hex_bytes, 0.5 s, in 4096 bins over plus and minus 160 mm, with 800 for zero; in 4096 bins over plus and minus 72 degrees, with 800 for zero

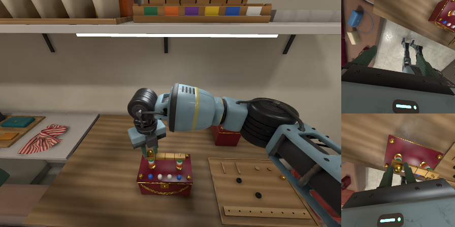R -75 411 309, -1 100 0, 88 1 48, 30. L -326 203 98, 0 100 0, 99 0 12, 110. Base. Head -7 37. Camera 1409, 0 60 80, 100 0 0

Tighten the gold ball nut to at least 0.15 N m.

8067FD8017FB7F8408BA9800800800800800800000800800800800800
